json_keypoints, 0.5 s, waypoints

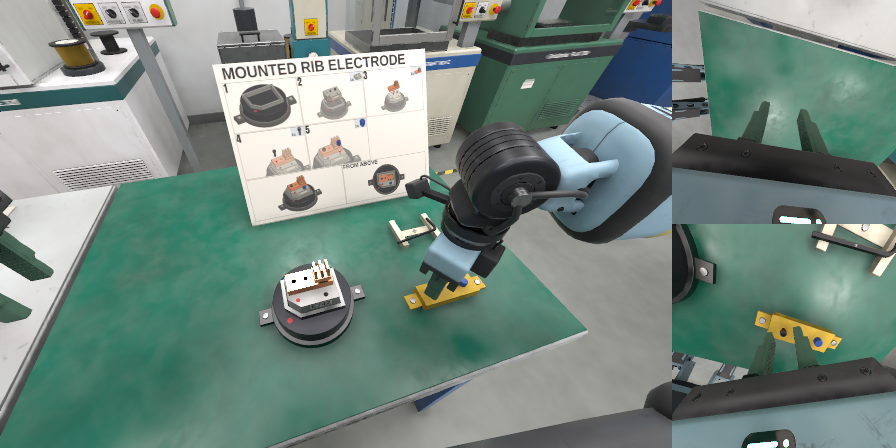R 397 -200 45, 0 0 -100, 64 -77 0, 27. L 400 298 151, 0 -1 -100, 99 14 0, 40. Base. Head -8 46. Camera 215 -12 395, 69 -10 -72, -15 -99 0
{"right": {"points": [397.5, -200.7, 164.8, 382.5, -182.6, 44.9, 412.5, -218.3, 44.8]}, "left": {"points": [399.8, 298.8, 270.8, 429.6, 301.8, 150.8, 370.3, 293.7, 150.8]}, "base": [0.0, 0.0, 0.000], "head": [-0.148, 0.805]}

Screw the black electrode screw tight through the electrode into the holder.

{"right": {"points": [397.4, -200.0, 154.8, 382.5, -181.8, 34.9, 412.5, -217.5, 34.8]}, "left": {"points": [399.6, 298.8, 270.9, 429.5, 301.7, 150.9, 370.1, 293.5, 150.9]}, "base": [0.2, 0.2, 0.000]}
